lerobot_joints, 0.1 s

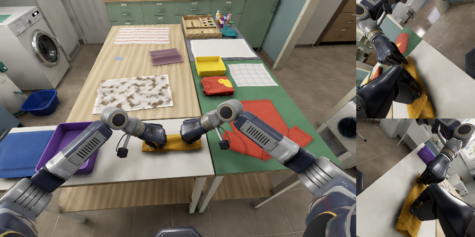R joints 45 53 -82 90 79 -65 -57, 469 -68 42, 15 3 -99, 0 100 3, 0, tips 15 38 125, 17 52 126, 7 45 63, -10 43 56, -22 42 51. L joints 44 48 -79 91 72 -70 -56, 461 63 33, 15 0 -99, 1 100 0, 0, tips 15 -36 125, 16 -59 126, 6 -43 74, -10 -40 66, -22 -39 60. Torso joints 623. Base. Camera 111 -4 620, 65 -3 -76, -5 -100 0
{"right_j1.pos": 44.9, "right_j2.pos": 53.4, "right_j3.pos": -82.4, "right_j4.pos": 90.2, "right_j5.pos": 79.0, "right_j6.pos": -65.4, "right_j7.pos": -56.7, "right_grip.pos": 0, "right_thumb_x.pos": 15.3, "right_thumb_y.pos": 38.5, "right_thumb_z.pos": 125.2, "right_index_x.pos": 16.8, "right_index_y.pos": 52.4, "right_index_z.pos": 125.8, "right_middle_x.pos": 6.5, "right_middle_y.pos": 44.8, "right_middle_z.pos": 62.6, "right_ring_x.pos": -9.7, "right_ring_y.pos": 42.7, "right_ring_z.pos": 55.9, "right_little_x.pos": -21.9, "right_little_y.pos": 42.0, "right_little_z.pos": 51.1, "left_j1.pos": 43.7, "left_j2.pos": 48.1, "left_j3.pos": -78.8, "left_j4.pos": 91.3, "left_j5.pos": 72.1, "left_j6.pos": -69.9, "left_j7.pos": -56.0, "left_grip.pos": 0, "left_thumb_x.pos": 15.2, "left_thumb_y.pos": -36.0, "left_thumb_z.pos": 124.8, "left_index_x.pos": 15.7, "left_index_y.pos": -59.5, "left_index_z.pos": 126.4, "left_middle_x.pos": 6.4, "left_middle_y.pos": -43.3, "left_middle_z.pos": 74.0, "left_ring_x.pos": -10.0, "left_ring_y.pos": -40.1, "left_ring_z.pos": 66.3, "left_little_x.pos": -21.5, "left_little_y.pos": -39.4, "left_little_z.pos": 59.6, "t1.pos": 623.1, "forward.pos": 0.0, "left.pos": 0.0, "turn_left.pos": 0.0}

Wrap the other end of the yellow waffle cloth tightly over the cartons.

{"right_j1.pos": 45.0, "right_j2.pos": 53.4, "right_j3.pos": -82.4, "right_j4.pos": 90.2, "right_j5.pos": 79.0, "right_j6.pos": -65.5, "right_j7.pos": -56.7, "right_grip.pos": 0, "right_thumb_x.pos": 18.6, "right_thumb_y.pos": 69.4, "right_thumb_z.pos": 110.6, "right_index_x.pos": 22.3, "right_index_y.pos": 22.5, "right_index_z.pos": 110.1, "right_middle_x.pos": 6.5, "right_middle_y.pos": 44.1, "right_middle_z.pos": 63.2, "right_ring_x.pos": -9.8, "right_ring_y.pos": 43.0, "right_ring_z.pos": 55.7, "right_little_x.pos": -21.2, "right_little_y.pos": 41.2, "right_little_z.pos": 51.9, "left_j1.pos": 43.4, "left_j2.pos": 48.0, "left_j3.pos": -78.8, "left_j4.pos": 91.2, "left_j5.pos": 71.9, "left_j6.pos": -69.8, "left_j7.pos": -55.8, "left_grip.pos": 0, "left_thumb_x.pos": 15.1, "left_thumb_y.pos": -40.5, "left_thumb_z.pos": 123.9, "left_index_x.pos": 16.6, "left_index_y.pos": -52.2, "left_index_z.pos": 125.5, "left_middle_x.pos": 6.4, "left_middle_y.pos": -43.3, "left_middle_z.pos": 74.1, "left_ring_x.pos": -10.1, "left_ring_y.pos": -40.1, "left_ring_z.pos": 65.7, "left_little_x.pos": -21.3, "left_little_y.pos": -39.4, "left_little_z.pos": 59.8, "t1.pos": 623.0, "forward.pos": 0.0, "left.pos": 0.0, "turn_left.pos": 0.0}
